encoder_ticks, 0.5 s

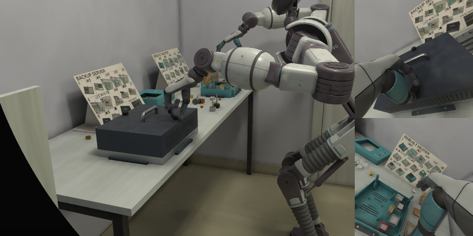R joints 61 105 -23 127 82 -56 38, 581 -464 1014, 0 0 -100, 100 0 0, 119, tips 21 -28 143, 30 144 145, 6 145 145. L joints 143 111 -105 126 65 -62 34, 520 598 919, 5 1 -100, -97 -25 -5, 3, tips 9 -42 153, 35 -75 155, 9 -55 88. Torso joints 338. Base. Camera -35 1877 1325, 38 -88 -29, -92 -39 -4
2743,3241,1788,3496,2981,1416,2479,119,21,-28,143,30,144,145,6,145,145,3670,3314,854,3482,2788,1342,2438,3,9,-42,153,35,-75,155,9,-55,88,338,0,0,2048

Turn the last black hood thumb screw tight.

2744,3242,1787,3496,2981,1417,2479,119,22,-28,143,30,144,145,6,144,146,3670,3314,854,3482,2787,1343,2437,3,4,-41,153,40,-78,154,9,-55,87,338,0,0,2048
